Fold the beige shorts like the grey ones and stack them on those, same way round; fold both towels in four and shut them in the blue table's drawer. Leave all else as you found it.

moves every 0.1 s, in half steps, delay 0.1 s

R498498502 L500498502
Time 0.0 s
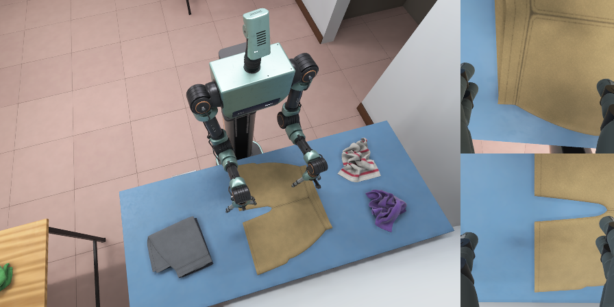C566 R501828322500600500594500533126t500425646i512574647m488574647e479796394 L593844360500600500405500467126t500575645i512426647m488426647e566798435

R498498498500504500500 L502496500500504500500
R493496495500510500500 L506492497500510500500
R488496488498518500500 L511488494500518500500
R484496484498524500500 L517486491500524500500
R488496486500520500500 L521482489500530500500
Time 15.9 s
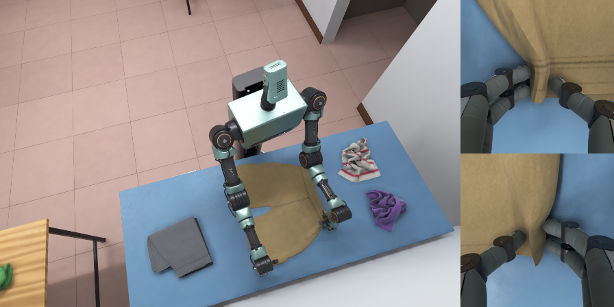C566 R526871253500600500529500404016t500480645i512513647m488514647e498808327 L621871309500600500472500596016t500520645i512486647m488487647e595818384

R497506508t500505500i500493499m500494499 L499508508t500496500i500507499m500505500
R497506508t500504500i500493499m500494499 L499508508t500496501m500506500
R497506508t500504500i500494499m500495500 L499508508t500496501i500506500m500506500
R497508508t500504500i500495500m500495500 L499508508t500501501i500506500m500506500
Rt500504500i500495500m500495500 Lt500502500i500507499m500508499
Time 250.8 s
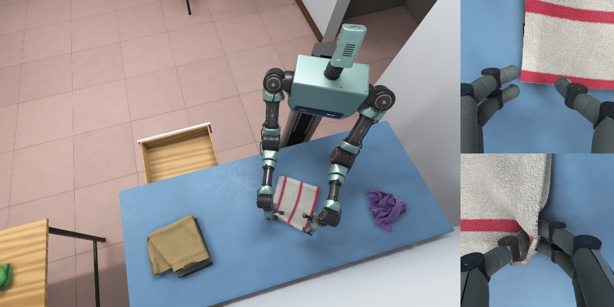C566 R546869319527596490465500406002t500484644i512503647m488504646e543805403 L590856303482598501542507591038t500528645i512473646m488473646e629800377

hold
hold
hold
L498504498
L497510494
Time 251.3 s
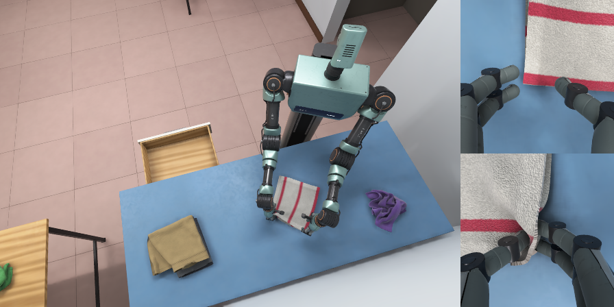C566 R547869319527596490466500406002t500484644i512503647m488504646e543805403 L590856302482598501542507590038t500528645i512473646m488473646e629800376

L495518491
L494522489
L494526489502500500500
L495528491
L497530494
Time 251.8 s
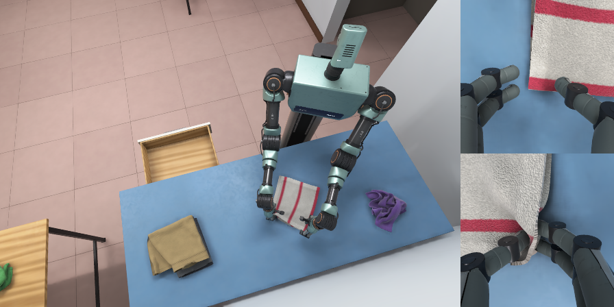C566 R547869319527596490466500406002t500484644i512503647m488504646e543805403 L588862299482598502542506590038t500528645i512473646m488473646e629795371

L498532498500502500500
L500530500
L500528502500500500500
L501522504
L501514504
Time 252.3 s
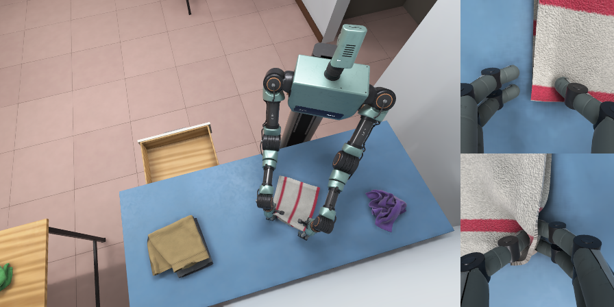C566 R547869319527596490466500406002t500484644i512503647m488504646e543805403 L588869298482598503543505590038t500528645i512473646m488473646e629791368

L501508504
Lt500500501
hold
hold
Lt500497501i500504500m500504500
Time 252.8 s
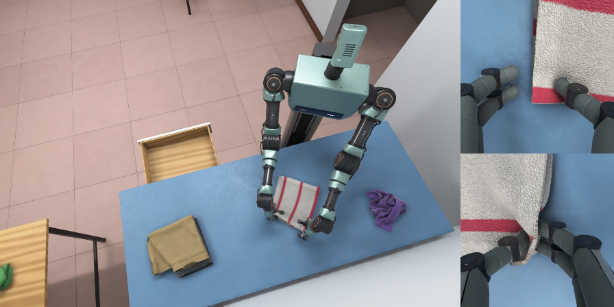C566 R547869319527596490466500406002t500484644i512503647m488504646e543805403 L588871298482598503543505590038t500528645i512473646m488473646e629789366

L503506508t500496500i500505500
Lt500495500m500505500
L503506508t500495500i500505500m500504500
L503506508i500505500m500504500
Lt500496500i500505500m500504500
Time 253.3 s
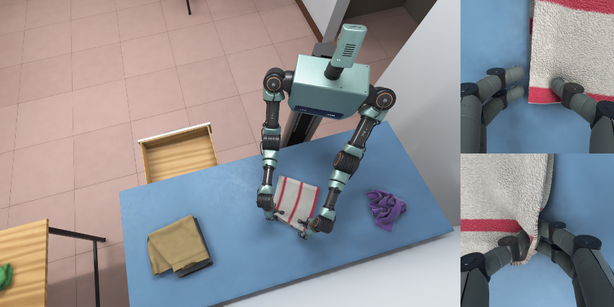C566 R547869319527596490466500406002t500484644i512503647m488504646e543805403 L588871299482598503543505590026t500522645i512480646m488479646e629791367

L503506506t500496500i500505500m500504500
L503506508i500505500m500504500
Lt500497501i500505500m500504500
L503504508t500497501i500505500m500505500
Lt500502501i500506500m500505500
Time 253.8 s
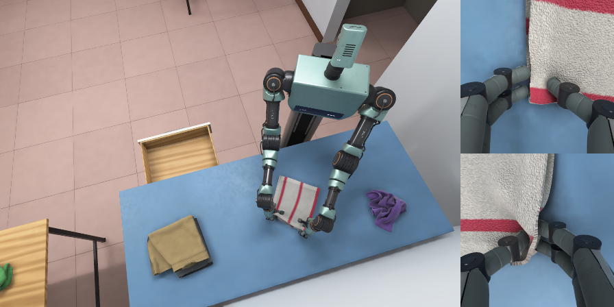C566 R547869319527596490466500406002t500484644i512503647m488504646e543805403 L588871300482598503543505590018t500519645i512485647m488483647e629792368

L503506508i500506500m500506500
L503506510i500507499m500506499
L506506511i500508499m500507499
L506506511i500509498m500507499
L506506511m500507499
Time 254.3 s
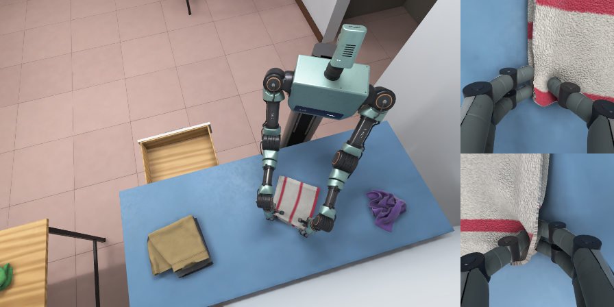C566 R547869319527596490466500406002t500484644i512503647m488504646e543805403 L588871300482598503543505590012t500519645i512491648m488489647e629794370

Li500507499m500507499
L505506509i500506499m500507499
L505506509i500506499m500507499
L506506511i500505499m500507499
L506506511t500496499i500505497m500505497
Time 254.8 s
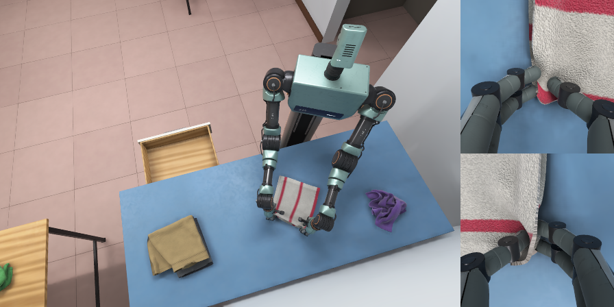C566 R547869319527596490466500406002t500484644i512503647m488504646e543805403 L589871301482598502543506590007t500520645i512496648m488494648e630796371

L506506511t500485494i500513493m500513493
L505506509t500476489i500520489m500520489
L505504507t500475488i500521488m500521489
Lm500520489
hold
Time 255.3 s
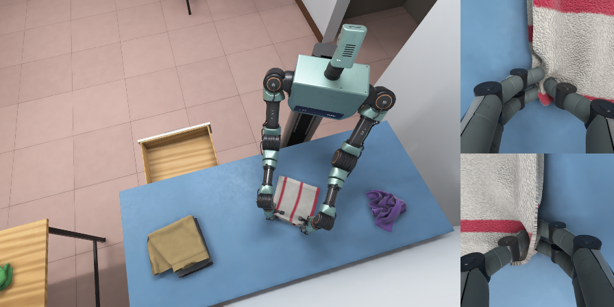C566 R547869319527596490466500406002t500484644i512503647m488504646e543805403 L589871302482598503543505590000t500515643i512500646m488497646e630797373

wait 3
R498492502 L505496505
R498486502 L505488507502500500500
R501478504500500498500 L505476507504500501500t500477488
R501472508 L505468507504500501500
R501468508499500496500 L507460509504498501500i500513492m500521488
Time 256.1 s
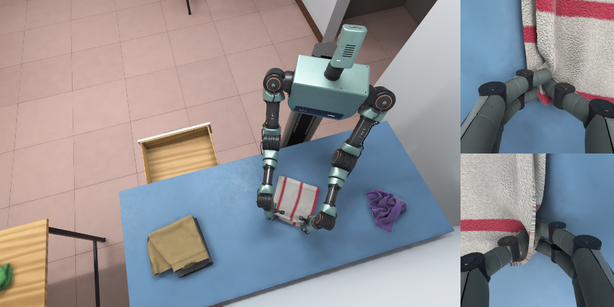C566 R547866319528596490466500406002t500484644i512503647m488504646e543805404 L589868303481598505543504590000t500514643i512507642m488497646e630798373

R501466510499500496500 L508458511506498501500
R502464512497500496500 L508460515506498501500
R504464516497502494500 L510462517505498503500
R507466519 L511464521505496503500
R509468521499502494500 L511466523505496503500t500479489i500508495
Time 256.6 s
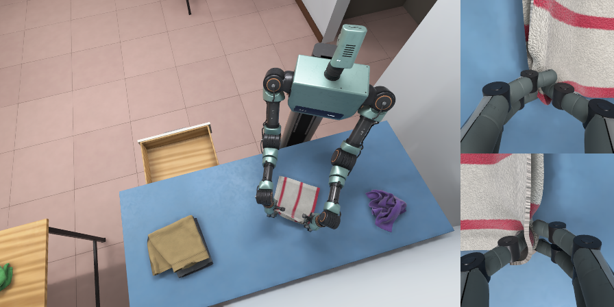C566 R548858321531594488465500406002t500484644i512503647m488504646e544807406 L591858306478597508541501591000t500512643i512512640m488497646e631800376

R509474519 L509474521503498504500
R506482515499500496500 L508480515503500504500
R503488510 L505488509
hold
hold
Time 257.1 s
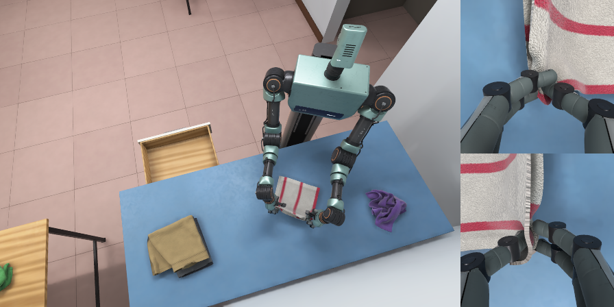C566 R549853325534593488464500407002t500484644i512503647m488504646e545809410 L592854309476597510539500592000t500512643i512512640m488497646e632803379

hold
L500498502
R500498502
hold
L500498500
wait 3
B497501500
B486503500
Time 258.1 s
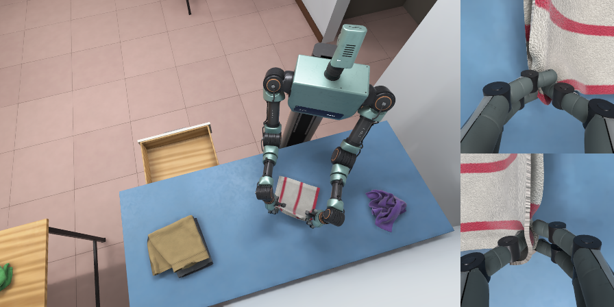C566 R549854325534593488464500407002t500484644i512503647m488504646e545809410 L592854309476597510539500592000t500512643i512512640m488497646e632803379

B470505500
R505494509498500500500 B456507500
B445509500
B440511500
B441511500
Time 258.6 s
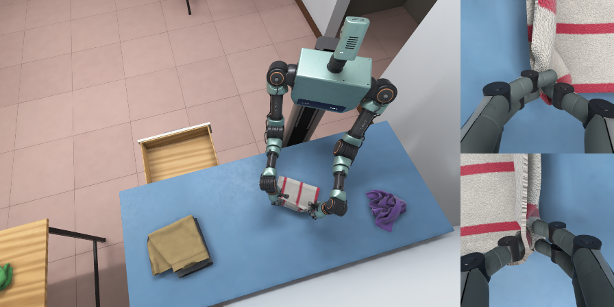C566 R556854339534593487464500407002t500484644i512503647m488504646e552810425 L599854324476597510539500592000t500512643i512512640m488497646e639803394

B448509500
B459507500
B475505500
B490502500
hold
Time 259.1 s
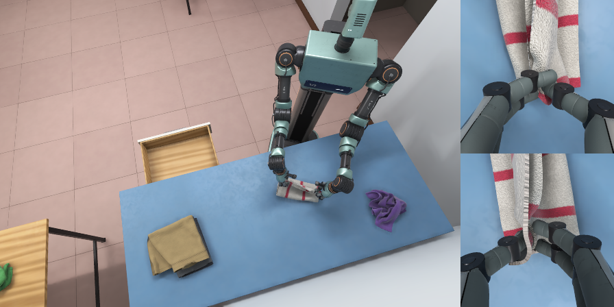C566 R566853363533593487464500407002t500484644i512503647m488504646e562809447 L609853347476597510539501592000t500512643i512512640m488497646e649802415

L497502496
hold
hold
hold
hold
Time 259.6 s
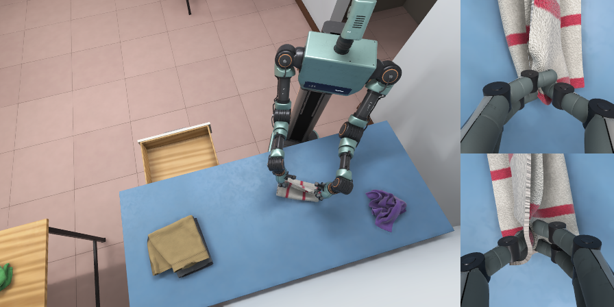C566 R566854362534593487464500407002t500484644i512503647m488504646e562809447 L609854346476597510539500592000t500512643i512512640m488497646e649803416

hold
hold
R498498500
R500498502
hold
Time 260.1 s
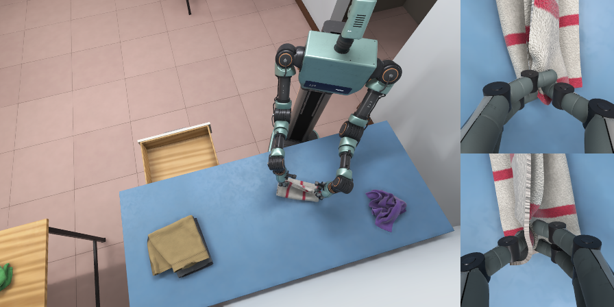C566 R566854362534593487464500407002t500484644i512503647m488504646e562809447 L609854346476597510539500592000t500512643i512512640m488497646e649803416

R503498504
hold
hold
R501502504498500500500 L503502506500498502500
R503506508496500499500 L506506511499496504500
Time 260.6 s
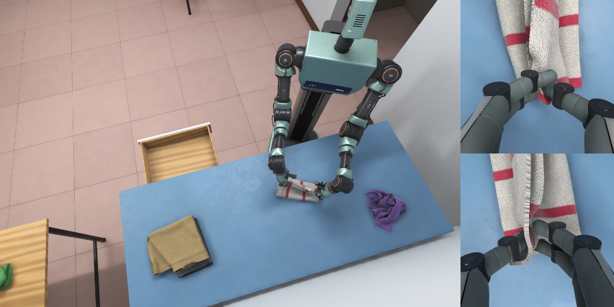C566 R566854362534593487464500407002t500484644i512503647m488504646e562809447 L609854347476597510539500592000t500512643i512512640m488497646e649803416

R506510513494498499500 L509512519497494505500
R506516515492498499500 L511516523495492507500
R506522515492498497500 L514522524495490509500
R506524515490498497500 L514526524494490511500
R506528515490498497500 L512528525494490511500
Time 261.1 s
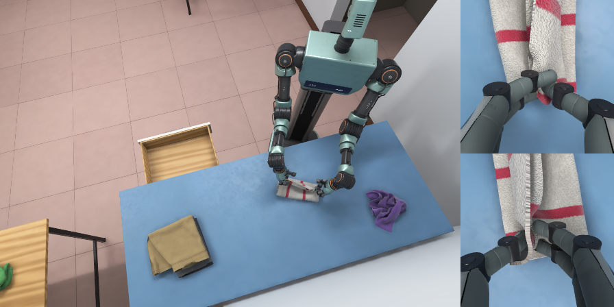C566 R567859365535592481465494406002t500485644i512503647m488504646e563813454 L611859352469595504532507594000t500512643i512512640m488497646e653810425

R506528515490498499500 L512530525493488509500
R504528514490498499500 L512528525493488507500
R504526512490500499500 L509528521493490507500
R501522510490500499500 L507524517493492507500
R501518508492500499500 L506520513495492505500m500522488
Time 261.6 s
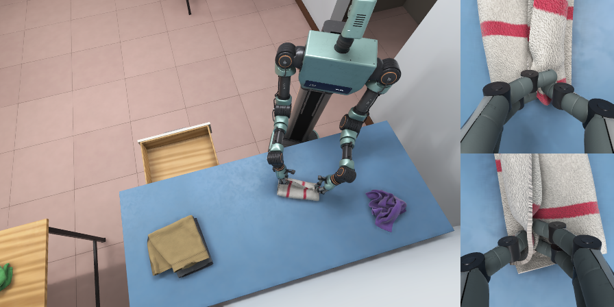C566 R569865368536589474466487407002t500485644i512503647m488504646e564816460 L613865356462593496523514596000t500512643i512512640m488496646e657815434

R501512504 L503512508
hold
L502504502500500500500
hold
L503504504
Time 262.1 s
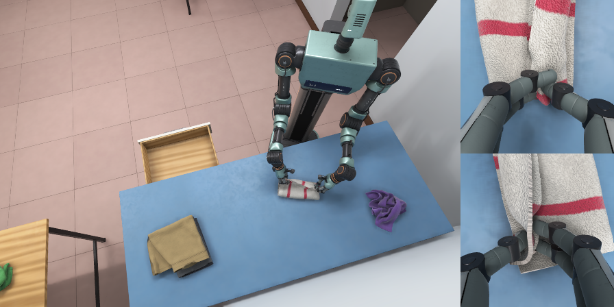C566 R569867368537589472466484407002t500485644i512502647m488504646e564817462 L614867357461592492520517597000t500511643i512511640m488496646e658816438

hold
L500504500
R497502496 L500504498 B498500500
R497502490 L497504494 B495501500
R494500487 L496504488 B493501500
R494500487 L494502487 B491501500
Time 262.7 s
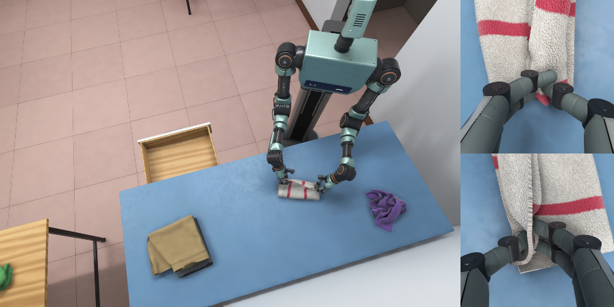C566 R569867368537589472466485407002t500485644i512502647m488504646e564816462 L614867357461592492520516597000t500511643i512511640m488496646e658816438

R491500483 L493504483 B490501500
R491502477500498500500 L493504479 B488501500
R490500475 L493504477 B487501500
R488500473 L490504473 B485502500
R488500471 L488504471 B484502500
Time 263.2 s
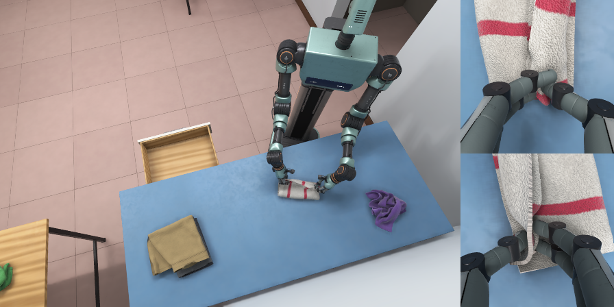C566 R569867368537588472467484407002t500485644i512502647m488504646e563814462 L614867357461592492520516597000t500511643i512511640m488496646e659813438

R487502469 L489502469 B483502500
R487500469 L489502469 B484502500
R486500470 L487504469 B484502500
R487500467 L487504469 B483502500
R487500469 L489502469 B483502500
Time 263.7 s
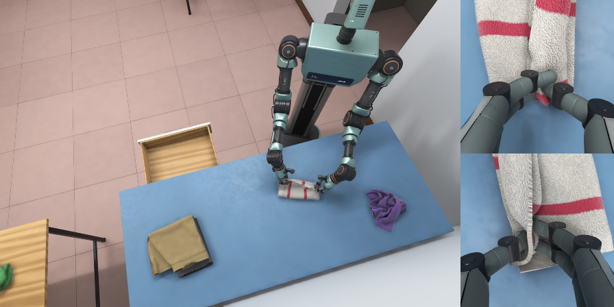C566 R569867368537589472467484407002t500485644i512502647m488504646e563810462 L614867357461592493520516597000t500512643i512511640m488496646e660809437

R488500471 L490502471 B484502500
R490502473 L490504475 B486501500
R490502475 L490504475 B487501500
R491500479 L493504479 B489501500
R491500481 L493504483 B490501500
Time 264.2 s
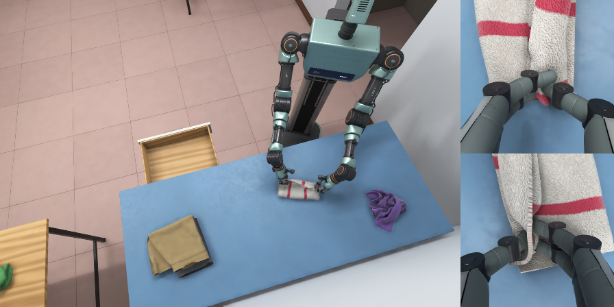C566 R569867368537589472467484407002t500485644i512502647m488504646e562804462 L614867357461592493520516597000t500512643i512511640m488496646e661804436

R494500485 L496502486 B491501500
R495502491 L497502490 B493501500
R497500494 L497504494
hold
hold
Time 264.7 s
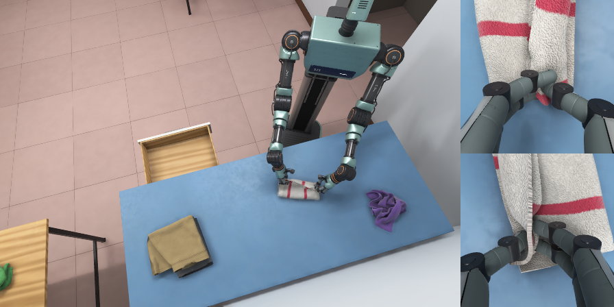C566 R569867368537588472467484407002t500485644i512502647m488504646e562801461 L614867357461592492520517597000t500511643i512511640m488496646e662800436

hold
hold
R500494500498502502500 L500492498498500500500
R500488498496502503500 L499488494496498501500
R499484496493504505500 L497484490492496501500
